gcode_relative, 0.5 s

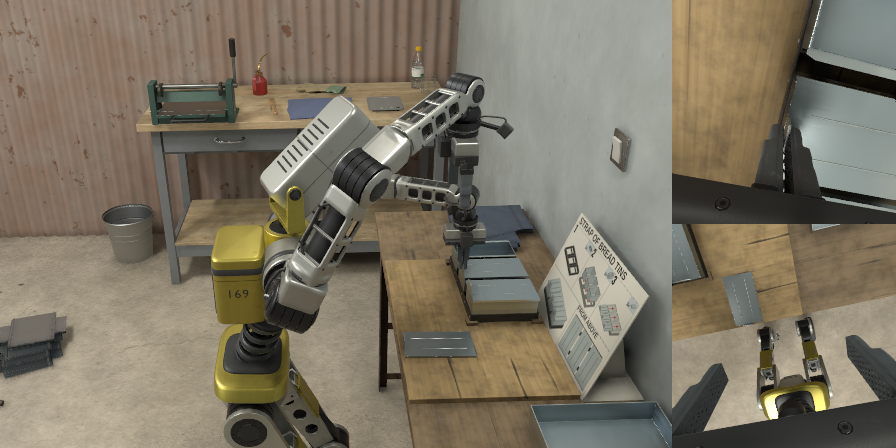R 399 -59 519, 0 0 -100, 0 -100 0, 110. L 517 349 107, 0 0 -100, 100 -1 0, 4. Base. Camera 98 -1371 1095, 3 90 -44, 100 -4 -2

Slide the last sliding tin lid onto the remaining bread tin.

T2 G91 G1 X0.3 Y-0.1 Z12.1 A0.0 B0.2 C0.0 S28.2
